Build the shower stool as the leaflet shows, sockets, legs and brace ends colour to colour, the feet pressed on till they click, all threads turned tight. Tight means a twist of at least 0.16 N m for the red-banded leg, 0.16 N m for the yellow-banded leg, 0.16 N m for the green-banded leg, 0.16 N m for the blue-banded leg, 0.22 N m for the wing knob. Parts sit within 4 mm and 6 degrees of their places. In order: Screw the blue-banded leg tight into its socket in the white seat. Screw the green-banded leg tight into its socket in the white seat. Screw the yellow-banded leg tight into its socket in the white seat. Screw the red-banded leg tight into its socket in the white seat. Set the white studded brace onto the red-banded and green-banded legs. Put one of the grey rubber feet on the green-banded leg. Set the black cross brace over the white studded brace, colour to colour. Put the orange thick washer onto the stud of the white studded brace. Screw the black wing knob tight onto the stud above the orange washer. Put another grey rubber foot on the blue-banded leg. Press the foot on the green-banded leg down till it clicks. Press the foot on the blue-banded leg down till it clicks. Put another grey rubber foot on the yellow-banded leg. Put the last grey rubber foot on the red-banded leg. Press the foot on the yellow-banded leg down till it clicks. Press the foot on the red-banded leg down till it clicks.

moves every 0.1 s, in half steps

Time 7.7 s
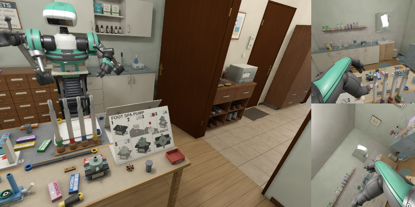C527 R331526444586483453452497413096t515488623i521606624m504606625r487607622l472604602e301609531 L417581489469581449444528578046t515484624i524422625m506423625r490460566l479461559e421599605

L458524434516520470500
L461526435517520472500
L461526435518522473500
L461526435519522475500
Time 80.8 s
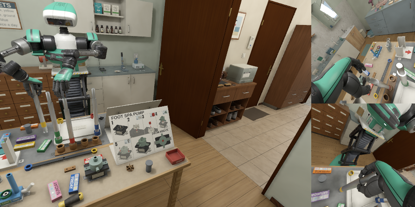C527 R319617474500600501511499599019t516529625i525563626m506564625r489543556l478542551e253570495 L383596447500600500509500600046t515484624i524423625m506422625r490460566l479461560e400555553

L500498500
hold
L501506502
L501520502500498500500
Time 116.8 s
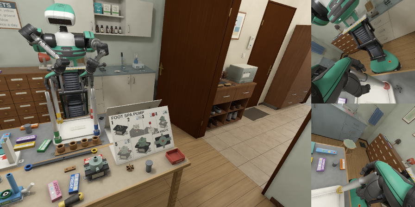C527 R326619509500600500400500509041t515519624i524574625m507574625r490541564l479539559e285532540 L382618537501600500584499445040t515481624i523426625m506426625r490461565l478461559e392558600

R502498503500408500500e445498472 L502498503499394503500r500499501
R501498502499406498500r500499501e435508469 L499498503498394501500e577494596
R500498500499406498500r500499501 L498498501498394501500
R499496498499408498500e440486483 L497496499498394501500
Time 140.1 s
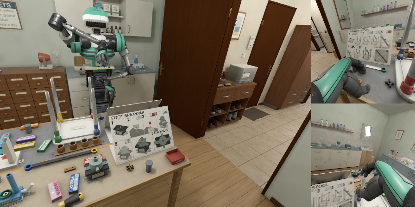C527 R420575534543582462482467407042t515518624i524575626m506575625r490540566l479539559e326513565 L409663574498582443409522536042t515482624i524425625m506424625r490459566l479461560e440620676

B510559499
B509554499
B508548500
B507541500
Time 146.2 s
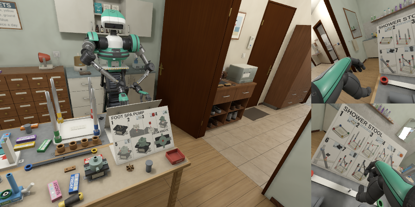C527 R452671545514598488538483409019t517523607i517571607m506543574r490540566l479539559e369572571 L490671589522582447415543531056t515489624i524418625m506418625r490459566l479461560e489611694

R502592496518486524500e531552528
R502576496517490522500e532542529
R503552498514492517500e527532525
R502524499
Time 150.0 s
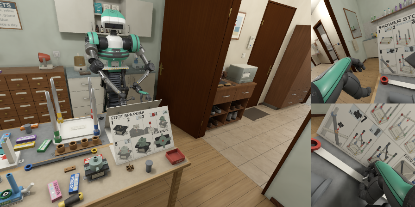C527 R451698545500600500546500411008t517530607i518562608m506543568r490540561l479540555e379592585 L490671589522582447415543530056t515489624i524418625m506418625r490459566l479461560e489611694

R500464500
R500446500m500500497r500501497l500501498
R495428496499498498500e467448455
R484416491498494497500e454438449
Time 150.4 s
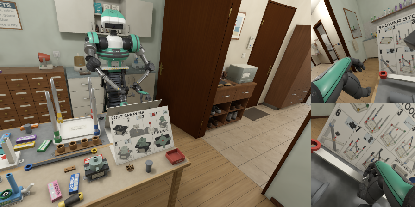C527 R452689545500600500546500411008t517530607i518562608m506543565r491541558l479540553e374586578 L490671589522582447415543530056t515489624i524418625m506418625r490459566l479461560e489611694

R471410486495490496500m500501498r499501499l500501499e436436449
R459406479494488494500e424436455
R450406473494486494500e418434461
R445406469495484496500m500501499r500501499e415434471
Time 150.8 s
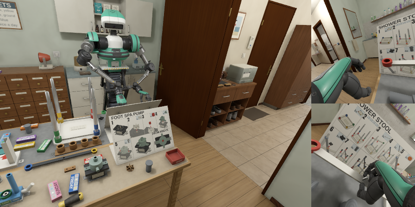C527 R444668541505600495553493415009t517530607i518562608m506544563r490542557l478542551e359572569 L490671589522582447415543530056t515489624i524418625m506418625r490459566l479461560e489611694

R443412469496484498500e416434479
R442410467496484498500e419434487
R440412465496484501500e422434495
R438416465496486501500e425438503
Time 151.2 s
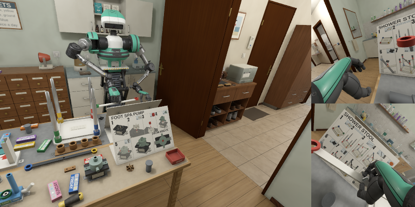C527 R433650534507599492562490422009t517530607i518562608m506545562r490542556l478542551e342559566 L490672589522582447415543531056t515489624i524418625m506418625r490459566l479461560e489611694

R437416463497486502500
R435418462497486502500e422448517
R434420460497486502500e421466522
R433422461498486501500e423478528 Le502500499
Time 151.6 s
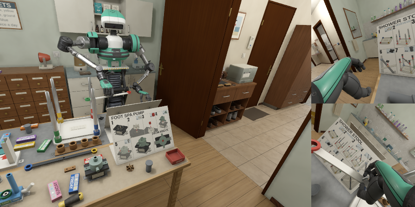C527 R419634526507599490569488429009t517530607i518562608m506545562r490542556l478542551e326549569 L490671589522582447415543531056t515489624i524418625m506418625r490459566l479461560e489611694

R432420459499486503500e429476531
R432424459498486504500e435486532
R430426458498484504500
R428430457499484506500
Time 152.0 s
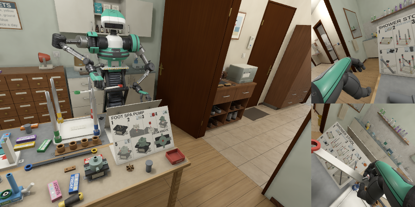C527 R405618518506599489576488436009t517530607i518562608m506545562r490542556l478542551e312546576 L490671589523582447415543530056t515489624i524418625m506418625r490459566l479461560e489611694

R427430455501484504500
R427432455502484506500
R424438455502482506500
R422440452503480505500
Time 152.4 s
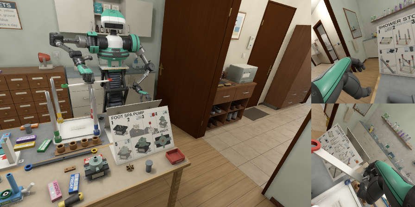C527 R390604509504599490583491445009t517530607i518562608m506545562r490542556l478542551e305545581 L490671589522582447415543530056t515489624i524418625m506418625r490459566l479461560e489611694

R418448449506478506500
R415454449506478506500
R419472451509476506500
R429496456512476504500
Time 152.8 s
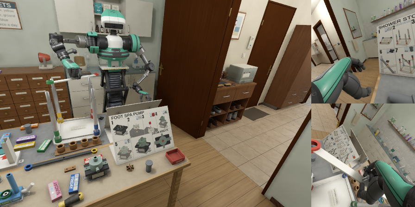C527 R372595499502600495591497459009t517530607i518562608m506545562r490542556l478542551e306545580 L490671589523582447415543530056t515489624i524418625m506418625r490459566l479461560e489611694

R453516469511482502500e538496474
R478524486e520498487
R495518496e505504497
R499508503499500503500
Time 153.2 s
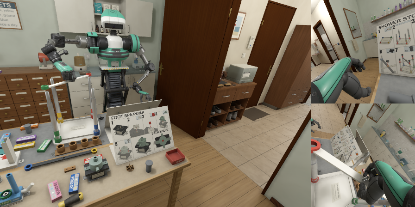C527 R366599495501600501594499466009t517530607i518562608m506545562r490542556l478542551e311545577 L490672589522582447415543531056t515489624i524418625m506418625r490459566l479461560e489611694

R499502503
hold
hold
R503502501502498499500
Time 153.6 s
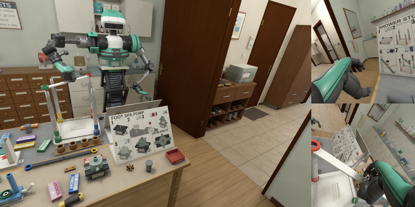C527 R366600495500600501594500466009t517530607i518562608m506545562r490542556l478542551e311545577 L490671589523582447415543530056t515489624i524418625m506418625r490459566l479461560e489611694

R504506502505498497500
R504510502
R501512502504498499500
R500514500
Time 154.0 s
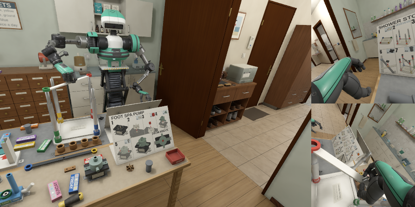C527 R367602495502600504595500467009t517530607i518562608m506545562r490542556l478542551e312546576 L490671589523582447415543530056t515489624i524418625m506418625r490459566l479461560e489611694

R500514500
R500516500
R501518502
R501518502
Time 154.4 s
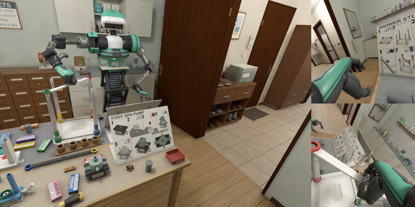C527 R366605495502600504595500468009t517530607i518562608m506545562r490542556l478542551e313547575 L490671589523582447415543530056t515489624i524418625m506418625r490459566l479461560e489611694

R500514500
R500506500i502489494r500501500
hold
hold
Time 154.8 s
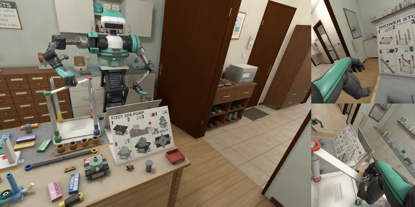C527 R367607495502600504595500468009t517530607i518562608m506545562r490543556l478542551e313548575 L490671589523582447415543530056t515489624i524418625m506418625r490459566l479461560e489611694

hold
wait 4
R499516503
R499536503499500498500
R498548501
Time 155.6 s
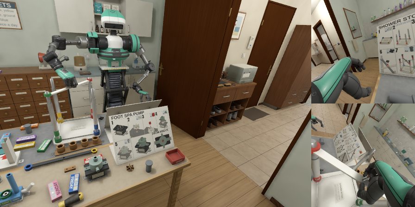C527 R366609496502600504595500468009t517530607i518562608m506545562r490543556l478542551e313549575 L490671589523582447415543530056t515489624i524418625m506418625r490459566l479461560e489611694

R500544500
R501538502
R500530500500502500500
R500516500
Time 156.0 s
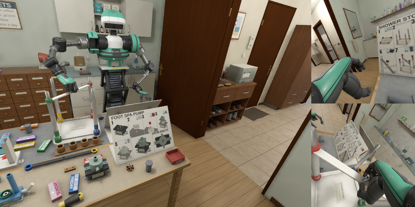C527 R366619496502600504595499467009t517530607i518562608m506545562r490543556l478542551e314553575 L490671589523582447415543530056t515489624i524418625m506418625r490459566l479461560e489611694

R500504500
hold
hold
Rt500504498i501494497 L508474497
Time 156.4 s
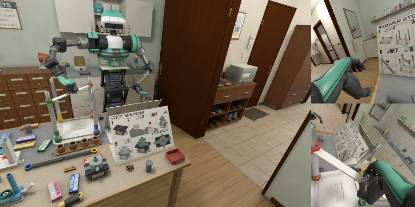C527 R366620495502600504594499467009t517530607i518562608m506545562r490543556l478542551e314553575 L490671589522582447415543531056t515489624i524418625m506418625r490459566l479461560e489611694

Rt499500500i500499500 L518448495502500499500
Rt500499500i500501500 L530420492502500496500
R501496502t500498500i500502500 L534406489502498496500
R500478500t500497500i500502500e497488502 L537396487502498496500
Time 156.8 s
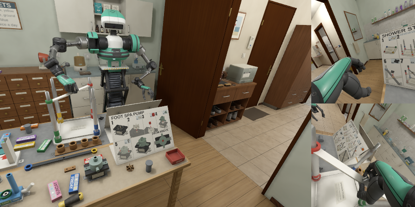C527 R366619496502600504594499467012t517528607i518564609m506545562r490543556l478542551e314553575 L496654587525582448416544530056t515489624i524418625m506418625r490459566l479461560e494607696

R501456502t500497500i500503500e494480502 L537396487
R505434504496500498500t499494499i499507499m500499504r500498503l500499501e487474509 L535398488502500496500e519480499
R514420510492500496500t500496499m500498507r500497504l501497503 L535396488e533464495
R531418525486498493500m500499508r500498506l500498505 L537398490501498497500e537460490
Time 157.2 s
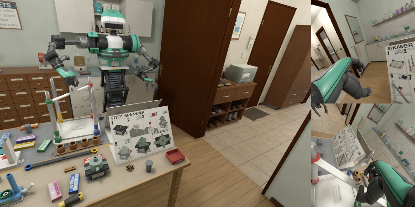C527 R368605497504600500594496467020t517522606i517571608m506543568r490540560l479539554e311548577 L503633585526582449417546531056t515489624i524418625m506418625r490459566l479461560e500601696

R550426541478498488500m500500506r500499505l500499503 L538398489499498496500e533460488
R565440553474498486500m500500505r500500504l500500502 L529414490502498496500e522472490
R571452558471498486500l501500502 L522432493
R577464561472496487500r500500502 L514462495
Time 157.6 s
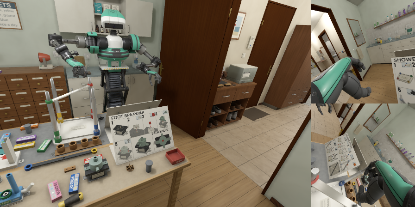C527 R382594506513597481594482471020t517522606i517571608m506543574r490540564l479539557e301547584 L509617583529582451417547530056t515489624i524418625m506418625r490459566l479461560e506594694

R580472562474496486500r500500502l500500502
R581476563474498486500l500500502 L502498499
R581480563475498488500
R581480563475498488500
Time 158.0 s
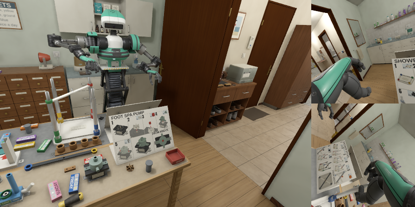C527 R399589518521591463592469477020t517522606i517571608m506543574r490540566l479539559e297548587 L510616583529582451417547530056t515489624i524418625m506418625r490459566l479461560e506594694

R577480561475498488500
R567480553478498488500
R552482542482498491500
R530488523489498495500
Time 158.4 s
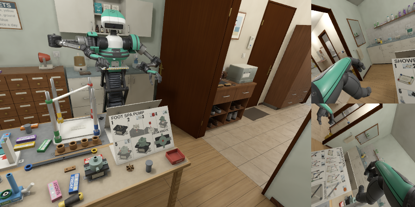C527 R412585528528583451590460483020t517522606i517571608m506543574r490540566l479539559e299548586 L510616583529582450417547530056t515489624i524418625m506418625r490459566l479461560e506594694

hold
hold
hold
hold
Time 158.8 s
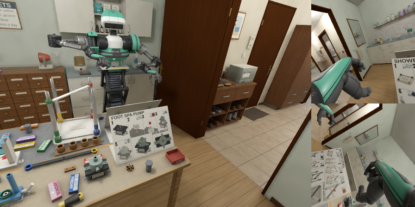C527 R413584528528582451590459484020t517522606i517571608m506543574r490540566l479539559e299548586 L509616583529582450417547530056t515489624i524418625m506418625r490459566l479461560e506594694

hold
R499502498
hold
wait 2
Rt500499501i500501502m500500501
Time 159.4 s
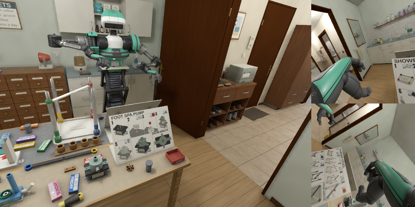C527 R413585528528582451590459484020t517522606i517571608m506543574r490540566l479539559e299548586 L509616583529582450417547530056t515489624i524418625m506418625r490459566l479461560e506594694

Rt501495509i500508511m500501512
Rt502483517i501521517m499513534
Rt499473515i505528513m499544547
Rt500473506i505521504m501557535
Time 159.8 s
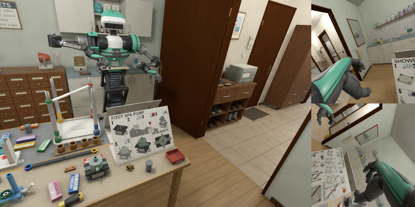C527 R413585528528582451590459484057t518505623i518595625m505558612r490540566l479539559e299548586 L509616583529582450417547530056t515489624i524418625m506418625r490459566l479461560e506594694

Rt498484500i506511499m501541514
Rt498492499m501524501
hold
hold
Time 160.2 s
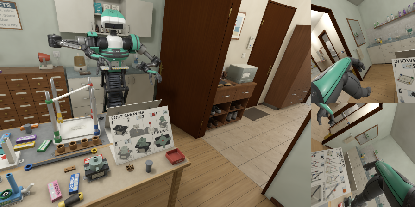C527 R413585528528582451590459484096t516488623i524606624m506605626r490540566l479539559e299548586 L509616583529582450417547530056t515489624i524418625m506418625r490459566l479461560e506594694

hold
B500501499
B499504495
B498508491
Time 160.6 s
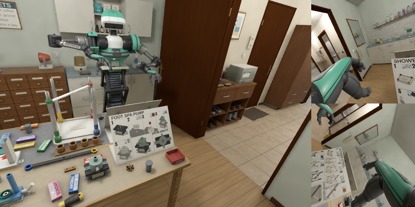C527 R412585528528582450590459483096t515488623i524606624m506607625r490540566l479539559e299548587 L509616582528582450418547531056t515489624i524418625m506418625r490459566l479461560e507594694

R501498502 B496512486
B495515482
B495518477
B494522474
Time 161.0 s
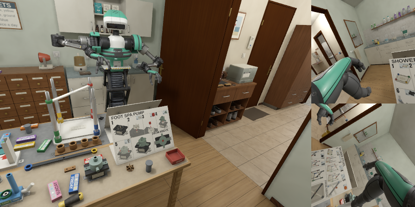C527 R409584533525582449589459478096t515488623i524606624m506607625r490540566l479539559e299548596 L509616581526582449419547535056t515489624i524418625m506418625r490459566l479461560e512594693

B493525470
B492528466
B492531461
B491535458
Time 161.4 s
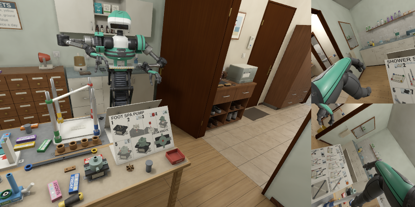C527 R404585540520582447586459469096t515488623i524606624m506607625r490540566l479539559e301548614 L509616579520582446423547543056t515489624i524418625m506418625r490459566l479461560e522594689

B490538455
B490540452
B489542448
B489545445
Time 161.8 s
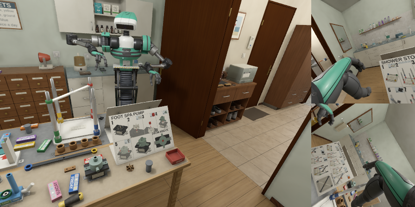C527 R399584553512582444581459458096t515488623i524606624m506607625r490540566l479539559e307548639 L508616576512582444430547554056t515489624i524418625m506418625r490459566l479461560e536594683

B488547443
B488549441
L503500501 B487551439
B487553437
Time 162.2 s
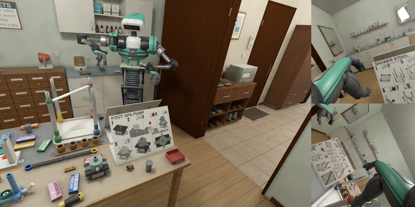C527 R394584568502582443572459444096t515488623i524606624m506607625r490540566l479539559e319548668 L506616572503582443441547565056t515489624i524418625m506418625r490459566l479461560e552594673

B487554435
B487555433
B487556432
B487556432
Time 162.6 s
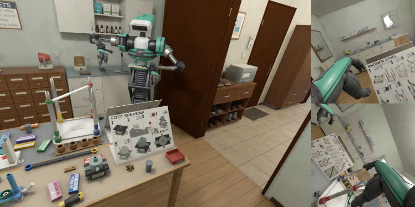C527 R393584586491582444560459432096t515488623i524606624m506607625r490540566l479539559e338548698 L503616568492582443454547575056t515489624i524418625m506418625r490459566l479461560e568594659

B487557431
B486557431
B486557431
B486557432
